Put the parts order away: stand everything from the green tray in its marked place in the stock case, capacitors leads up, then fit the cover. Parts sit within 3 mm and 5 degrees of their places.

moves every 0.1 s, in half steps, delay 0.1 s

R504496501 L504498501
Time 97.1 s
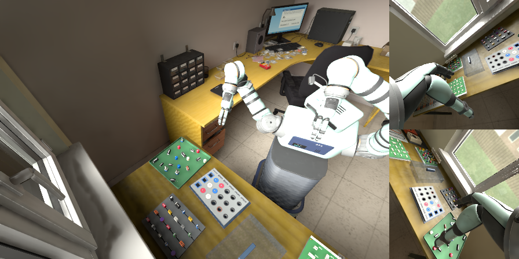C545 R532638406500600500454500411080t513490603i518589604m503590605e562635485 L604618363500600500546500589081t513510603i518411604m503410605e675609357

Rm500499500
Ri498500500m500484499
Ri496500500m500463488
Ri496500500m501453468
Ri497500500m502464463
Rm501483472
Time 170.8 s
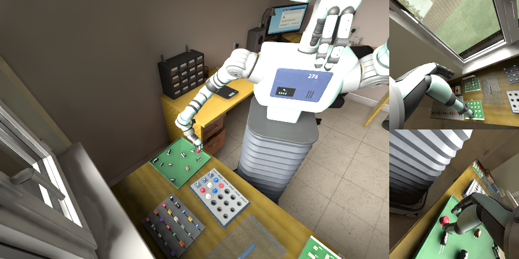C545 R498713421501600500568500426016t513519605i513560605m505536562e524644486 L557536332500600500530500595081t513510603i518411604m503410605e633523360

R503512500499502502500t500505500i500495500
Rt500505500i500495500
Rt500506500i500495500
R502498501t500506500i500495500
Rt500503499i500497499
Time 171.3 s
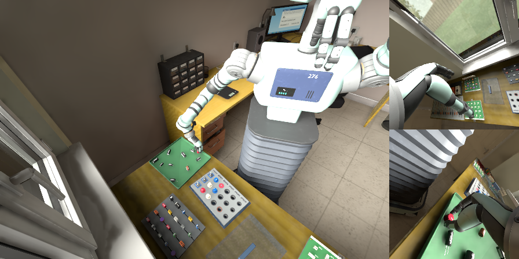C545 R498716421500600500567500426007t513526605i513554606m505536562e525645485 L557536332500600500530500595081t513510603i518411604m503410605e633523360

Rt501506498i501494498m500500498
Rm500500497
Rt501508498i501493498
Rm500500497
hold
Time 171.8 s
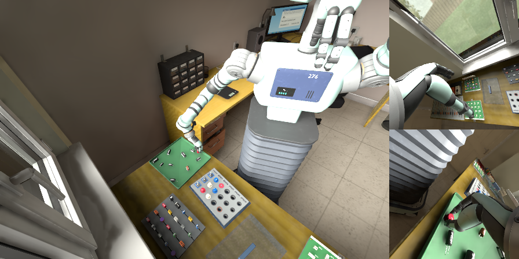C545 R498717421500600500567500426005t513527605i513553605m505536560e525645485 L557536332500600500530500595081t513510603i518411604m503410605e633523360

hold
R505476494500496500500m500500498
R509456484500492500500
R522454456500482500500
R536462428500474500500e462508467
R543468413500468500500e456518449
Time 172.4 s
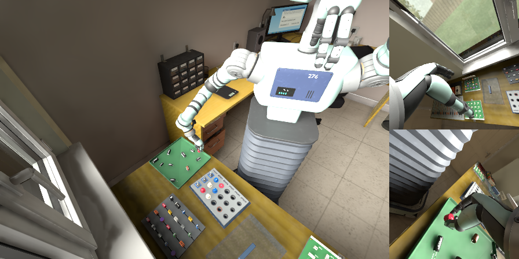C545 R499711418500600500571500429005t513527605i513553605m505537557e521643485 L557536332500600500530500595081t513510603i518411604m503410605e633523360

R547472408500464500500e451520434
R547476408500464500500
R544478411498464499500
R544484411498462499500
R546490410500462500500e469522397
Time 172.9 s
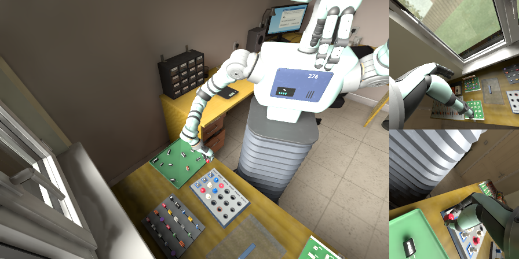C545 R511704394499600500590501456005t513527605i513553605m505537557e508648467 L557536332500600500530500595081t513510603i518411604m503410605e633522360

R547492408500464500500e481522389
R548494410498466499500e490516389
R542506420498470499500e502512396
R535518435500474500500e513512411
R521528463500482500500
